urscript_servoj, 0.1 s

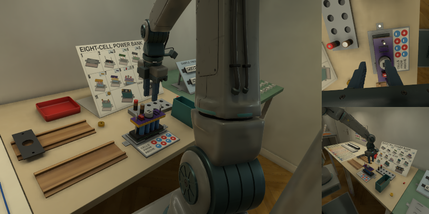R joints 18 17 1 112 -4 50 -111, 483 -142 956, 0 -4 -100, -99 -11 0, 36. Torso joints 471. Camera -66 250 1282, 68 -56 -48, -58 -81 12
servoj([0.3178, 0.3015, 0.0175, 1.9597, -0.0617, 0.8657, -1.9380])
rq_move(172)
set_torso([0.471])

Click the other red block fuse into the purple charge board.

servoj([0.3519, 0.4002, -0.0170, 1.8338, -0.1041, 0.8719, -1.9522])
